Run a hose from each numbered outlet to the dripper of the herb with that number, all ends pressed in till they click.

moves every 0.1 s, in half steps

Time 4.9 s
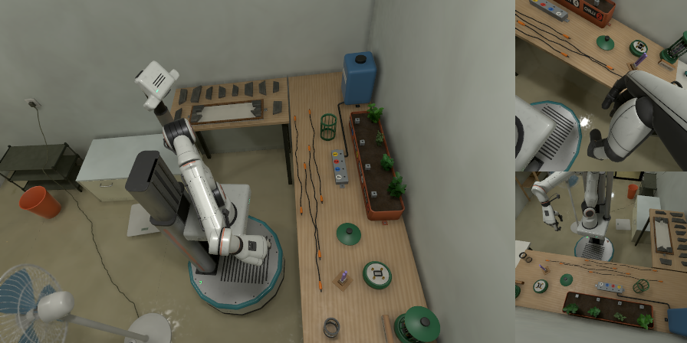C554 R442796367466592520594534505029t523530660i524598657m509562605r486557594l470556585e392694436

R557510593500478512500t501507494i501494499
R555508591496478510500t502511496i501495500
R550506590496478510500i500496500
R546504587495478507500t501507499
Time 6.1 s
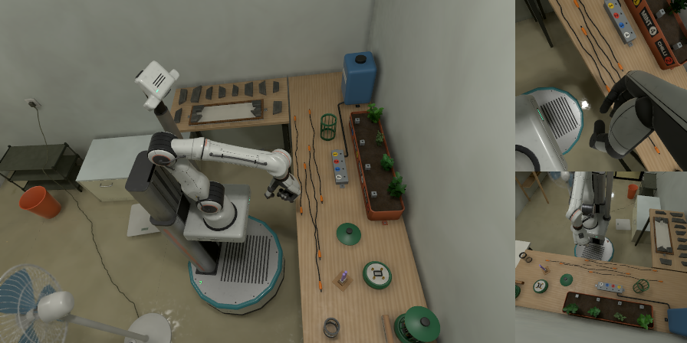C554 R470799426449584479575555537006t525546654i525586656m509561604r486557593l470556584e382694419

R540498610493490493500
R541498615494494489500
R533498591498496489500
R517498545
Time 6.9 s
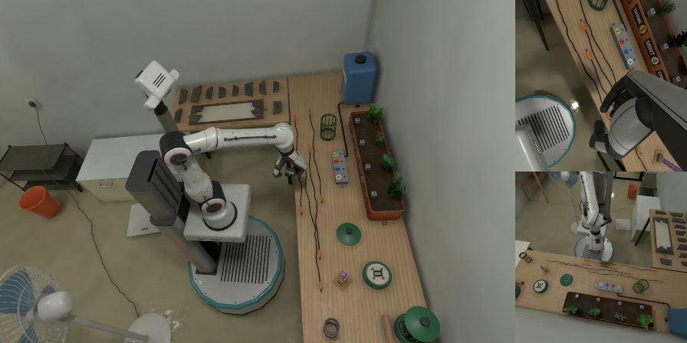C554 R480799450456585471576552539008t524545654i525588656m509561606r486557594l470555585e393692417

hold
R501498496
hold
hold
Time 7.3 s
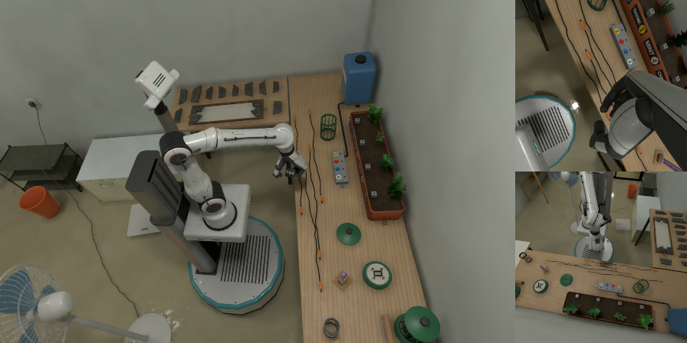C554 R480799449456585471576552539008t524545654i525588656m509561606r486557594l470555585e393692417

hold
R516498547497502493500
R534498597496504487500
R542498619496504485500
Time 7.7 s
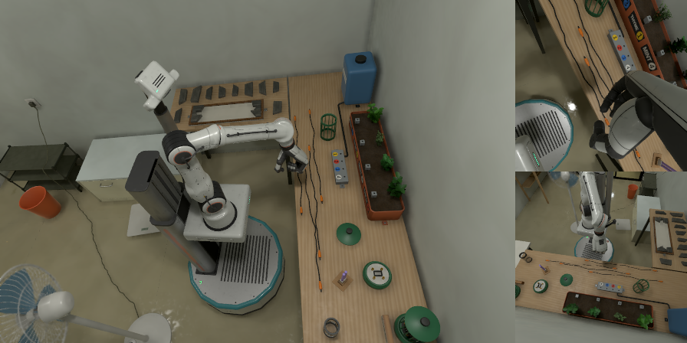C554 R484798459460587470579549537008t524545654i525588656m509561606r486557594l470555585e398692419

R541498615499506484500
R540498610503510484500
R539498614507512483500
R540500612509512481500
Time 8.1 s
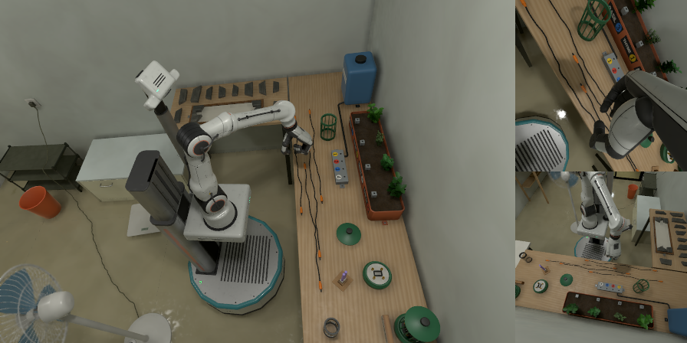C554 R493798484468590472586540531008t524545654i525588656m509561606r486557594l470555585e410693427

R540502612511512482500
R536504610511514484500
R533508613513514484500
R531512613515514484500
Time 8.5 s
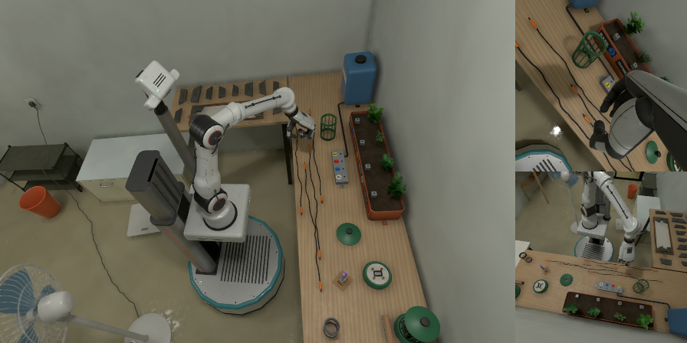C554 R501799506475595480592529525008t524545654i525588656m509561606r486557594l470555585e419696439

R532514611515514484500
R530516611517514485500
R528518610518512487500
R530516611518512487500
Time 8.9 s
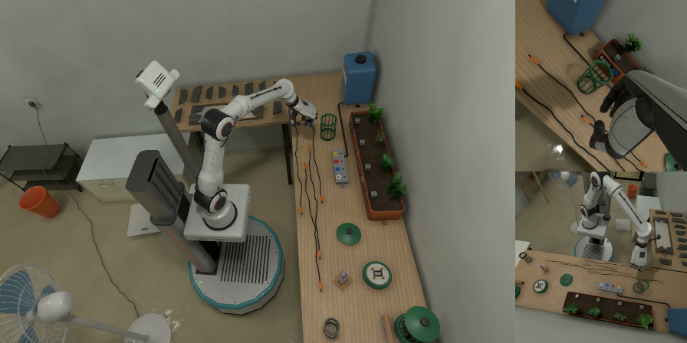C554 R510804535484599493597516516008t524545654i525588656m509561606r486557594l470555585e426703452

R530516609518512487500
R529518613520512487500
R529520613522512488500
R530522611522512488500
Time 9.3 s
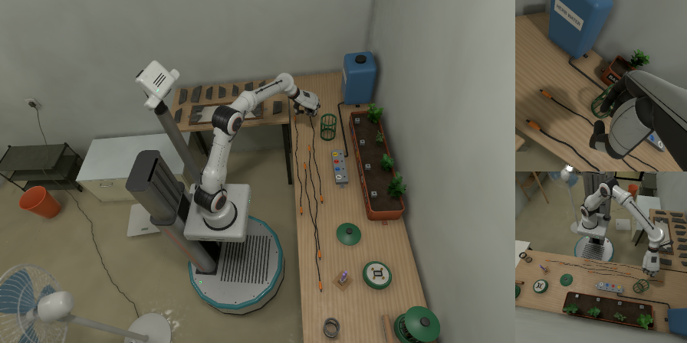C554 R516807557492600505599508510008t524545654i525588656m509561606r486557594l470555585e432713466

R529530604522510490500
R528550598520510491500
R526570584517510495500
R520580562513508496500
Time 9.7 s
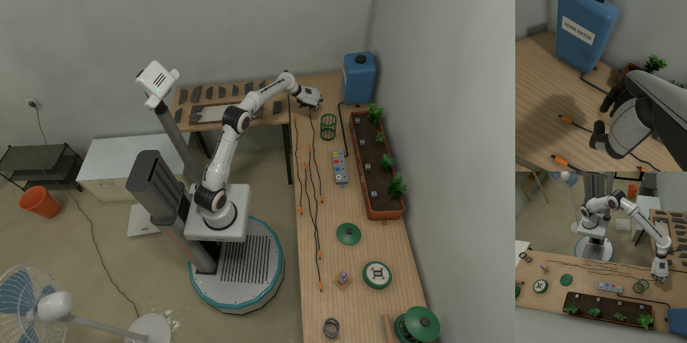C554 R523816580498598518600502502008t524545654i525588656m509561606r486557594l470555585e438728480

R517576543509508497500
R512560526507504497500
R507542515
R503520507
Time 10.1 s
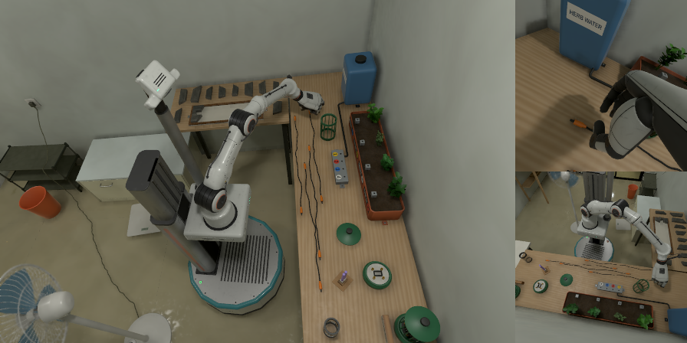C554 R527832589500597523600501499008t524545654i525588656m509561606r486557594l470555585e441739486

hold
hold
hold
hold
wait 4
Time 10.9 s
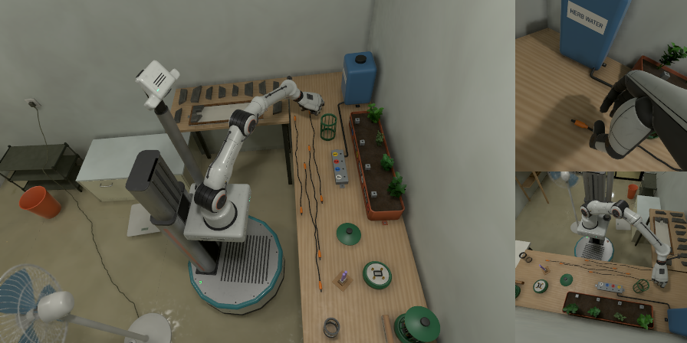C554 R527833590500597523600500499008t524545654i525588656m509561606r486557594l470555585e441739486

R491518515
R487538530
R486550532
R492546525500502498500
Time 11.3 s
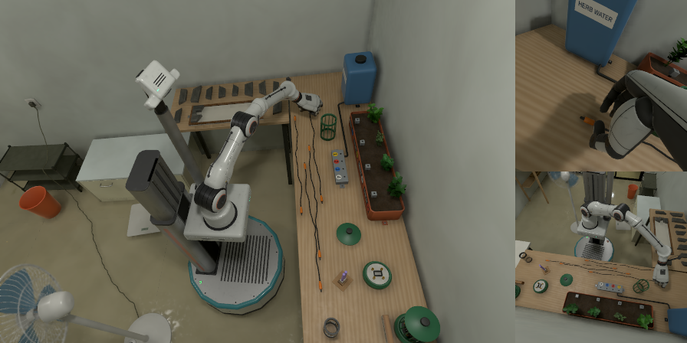C554 R525840595500597523600500499008t524545654i525588656m509561606r486557594l470555585e441747490

R496532511
R498520502
R498506498
hold
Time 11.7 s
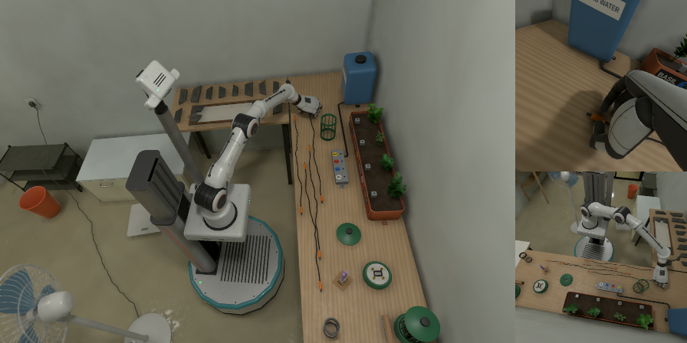C554 R525846596501597523600500498008t524545654i525588656m509561606r486557594l470555585e441751492

hold
hold
R498500498
R498504498
R498506498
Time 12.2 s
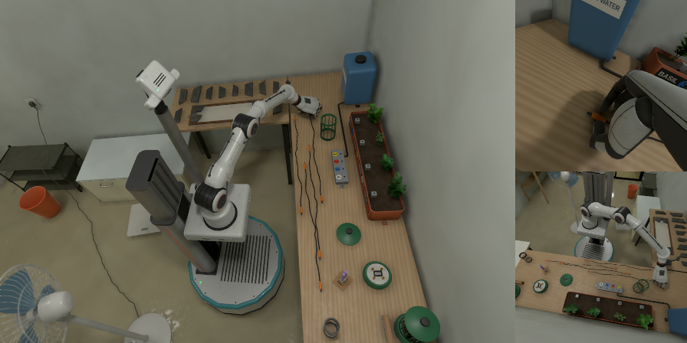C554 R525847597501597523600500498008t524545654i525588656m509561606r486557594l470555585e441751492

R498506498
R498506498
R498506498
R498506500
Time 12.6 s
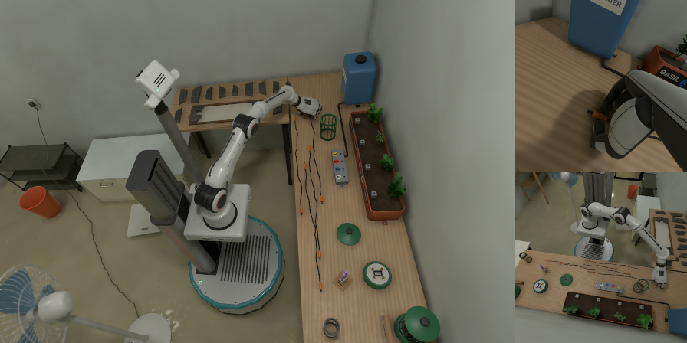C554 R525849596501597523600500498008t524545654i525588656m509561606r486557594l470555585e442752492

R498506500
R498498498
Rt500500501
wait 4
R500496500
Rt500502501i500498500
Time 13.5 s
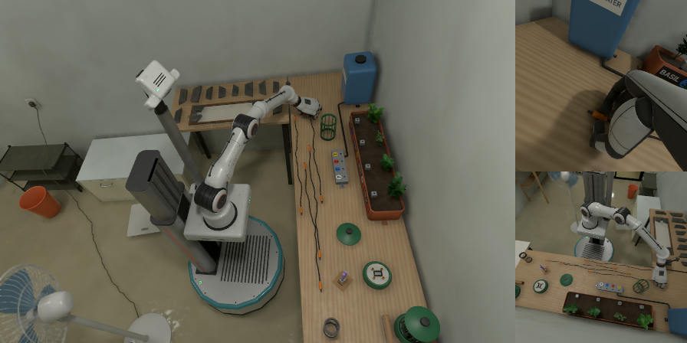C554 R525848597501597523600500498008t525545655i525588656m509561606r486557594l470555585e442752493

Rt500505500i500495500
hold
Rt500504500i501495500
Ri501495500
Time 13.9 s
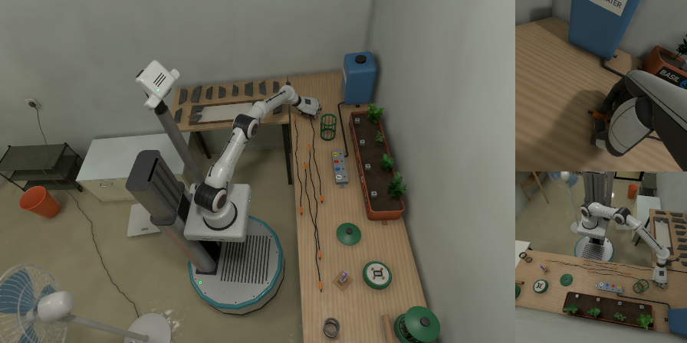C554 R525848597501597523600500498002t525549655i525584657m509561606r486557594l470555585e442753493

Rt500502500i501495500
Rt500503500i500495500
Rt500503497i500496497m500501499r499500499
Rt501513493i502487492m500500496r499500496l500501497
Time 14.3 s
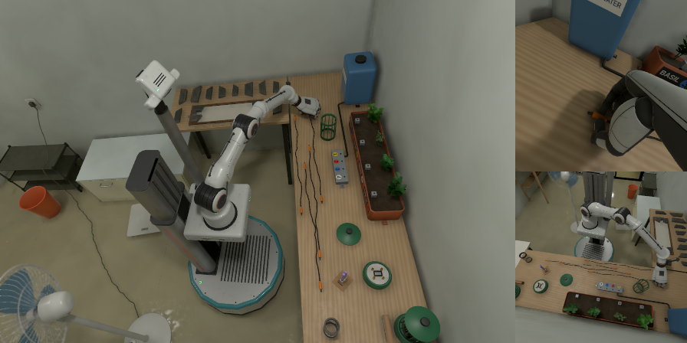C554 R525848597501597523600500498000t525551655i526580657m509561606r486557594l470555585e442753493

Rt503522487i504479486m500499495r500500496l500500496
R498494498t504524487i505478486m500500495r500500496l501500496
R498488498t504525487i505478487m500500495r500500496l501501496
R498480498i504478486m500500495r500500496
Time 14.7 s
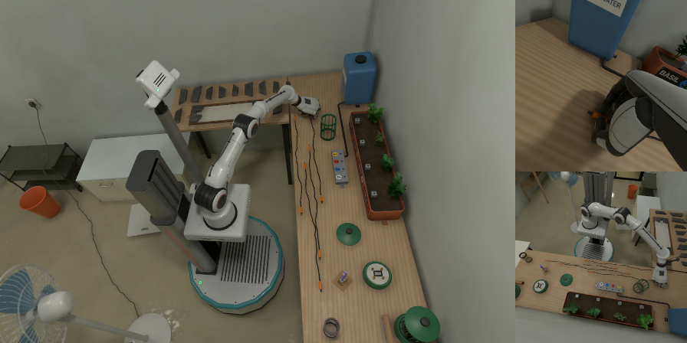C554 R525848597501597523600500498000t525553654i526578656m509561599r486557589l470556580e442752492

R498470498m500500496r500501496l501501497
R498466498m500500496r500501496l500501497
R498478498m500500496r500501496l500501497
Rm500500496r500501496l500501497
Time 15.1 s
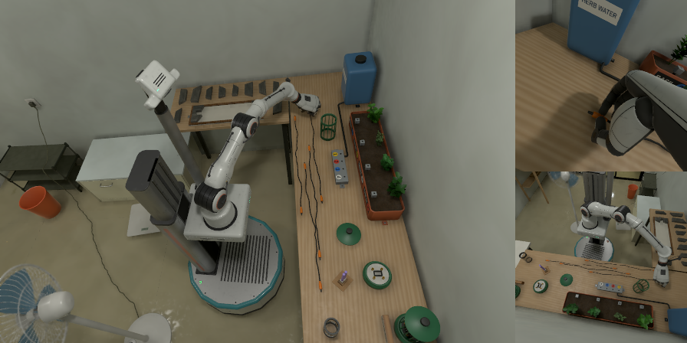C554 R525842597501597523600500498000t525553654i526579656m509561593r486557584l470558575e441749492

hold
Rm500502498r499502498l500501498
R499492496
R495476491
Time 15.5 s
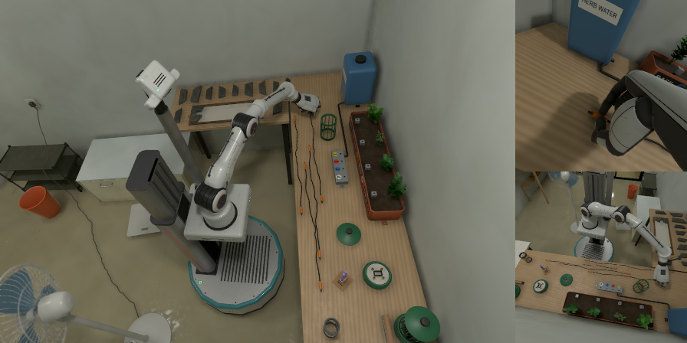C554 R525842597501597523600500498000t525553654i526579656m509563590r486559581l469559573e441749492

R495452483m500501499r500502498
R492430474
R493414468
R494398464
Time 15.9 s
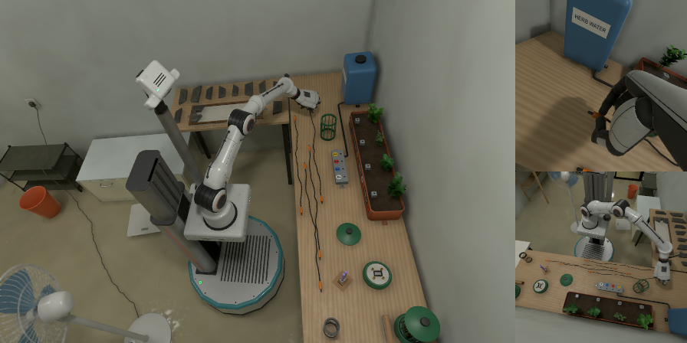C554 R524828592501597524600499498000t525553654i526579656m509564589r486561579l469559572e439738487

R495388461
R495384459
R495388461498496502500
R496390463496484499500
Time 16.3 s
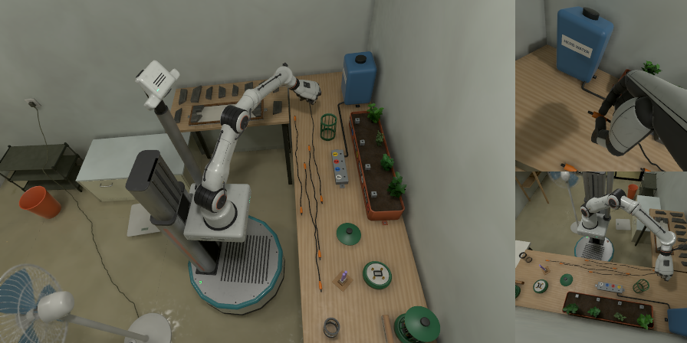C554 R523804584501597524600499499000t525553654i526579656m509564589r486561579l469559572e435723477

R498398467493468495500
R499412469492456488500
R500424474493450483500
R502432474492448478500
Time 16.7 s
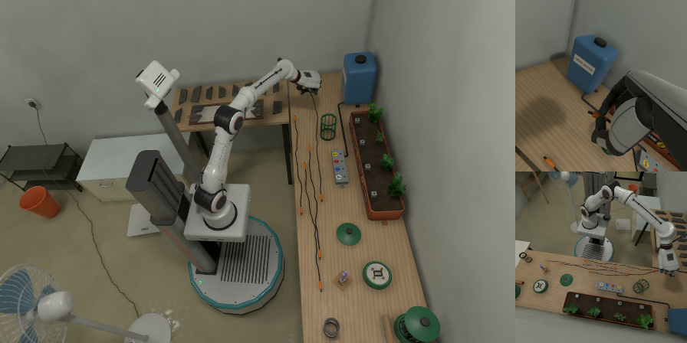C554 R523785578503598519595491529000t525553654i526579656m509564589r486561579l469559572e432713466

R504436474492448474500
R509442471493452472500
R516450466491456468500
R525460464490458464500
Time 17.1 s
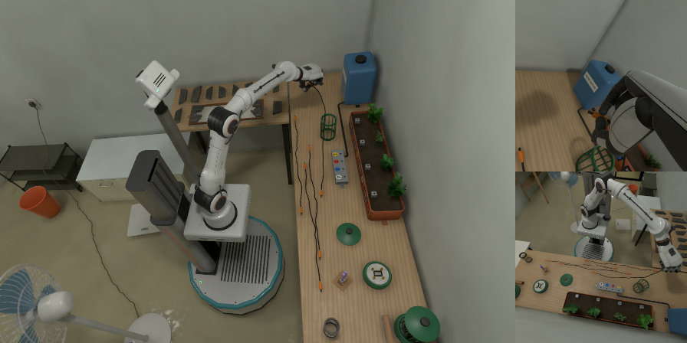C554 R526773572519597515574476562000t525553654i526579656m509564589r486561579l469559572e429705456

R529470462488460461500
R535480461485464459500
R539488460483468457500
R543500461481472456500
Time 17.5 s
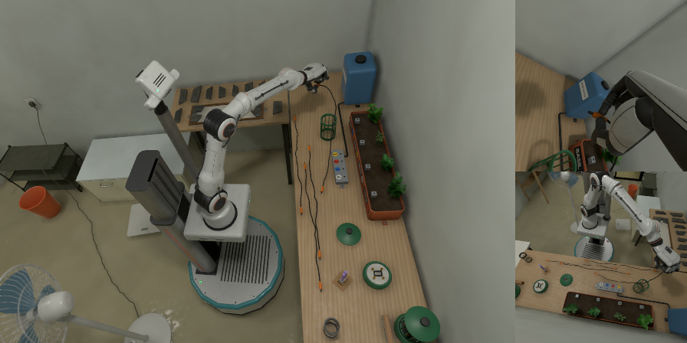C554 R535768563544589513544466583000t525553654i526579656m509564589r486561579l469559572e427702450

R545506461480474454500
R545514463478478454500
R545518465476480453500
R541520473477486459500
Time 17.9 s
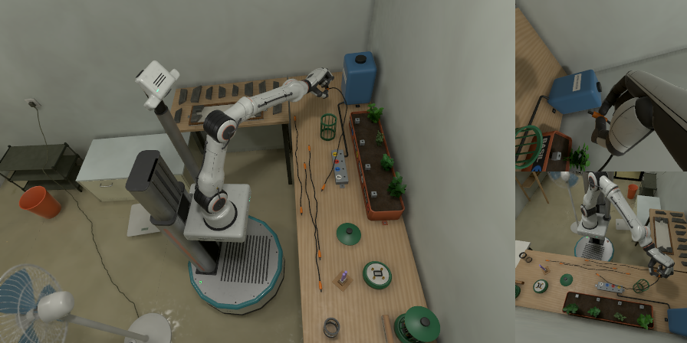C554 R547770556570571509517471594000t525553654i526579656m509564589r486561579l469559572e428702447

R536518478481490466500
R534518479481494468500
R543528477476496465500
R555540477469496458500
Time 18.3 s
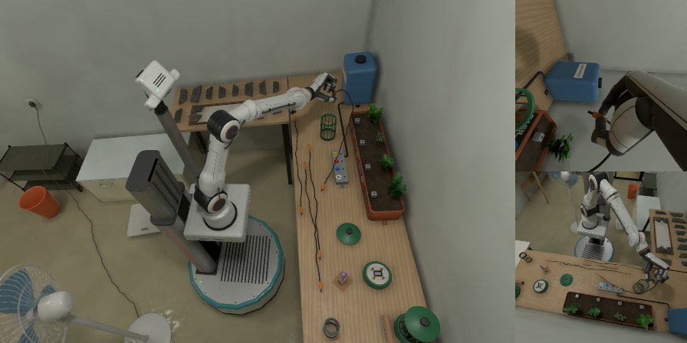C554 R556774551586551504505484599000t525553654i526579656m509564589r486561579l469559572e432704449

R567558479472498465500
R574570484478500474500
R579578489488500486500
R576584495
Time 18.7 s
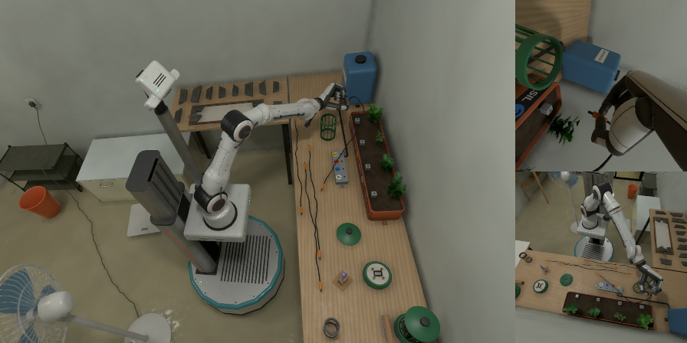C554 R573788547594534497503500600000t525553654i526579656m509564589r486561579l469559572e443713456

R565576497500498498500
R555564497
R543546499
R531536499
